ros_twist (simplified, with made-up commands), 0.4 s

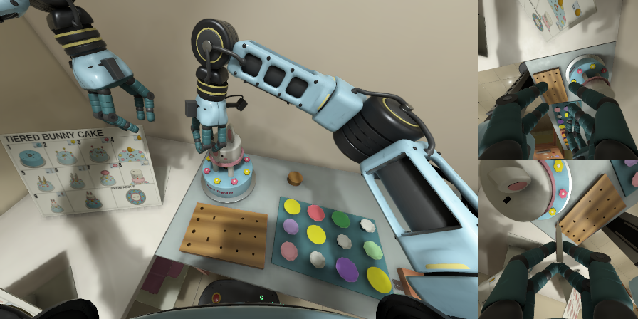R 431 81 289, -13 21 -97, -87 -50 0, 2, tips 19 -8 130, 19 11 131, -19 4 130, -19 -6 130. L 443 233 362, -8 -16 -98, 89 -46 0, 29, tips 19 23 131, 19 -22 131, -19 -22 131, -19 23 131. Base. Camera 132 1 579, 66 -1 -75, -1 -100 0

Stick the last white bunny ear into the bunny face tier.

right_twist: {linear: {x: 0.082, y: -0.006, z: 0.054}, angular: {x: 0.06, y: -0.04, z: -0.72}}
right_gripper: {position: 0.000}
right_thumb: {thumb_x: 0.000, thumb_y: 0.000, thumb_z: 0.000}
right_index: {index_x: 0.000, index_y: 0.000, index_z: 0.000}
right_middle: {middle_x: 0.000, middle_y: 0.000, middle_z: 0.000}
right_ring: {ring_x: 0.000, ring_y: 0.000, ring_z: 0.000}
left_twist: {linear: {x: 0.000, y: 0.000, z: 0.000}, angular: {x: 0.00, y: 0.00, z: 0.00}}
left_gripper: {position: 0.029}
left_thumb: {thumb_x: 0.000, thumb_y: 0.000, thumb_z: 0.000}
left_index: {index_x: 0.000, index_y: 0.000, index_z: 0.000}
left_middle: {middle_x: 0.000, middle_y: 0.000, middle_z: 0.000}
left_ring: {ring_x: 0.000, ring_y: 0.000, ring_z: 0.000}
cmd_vel: {linear: {x: 0.000, y: 0.000}, angular: {z: 0.000}}
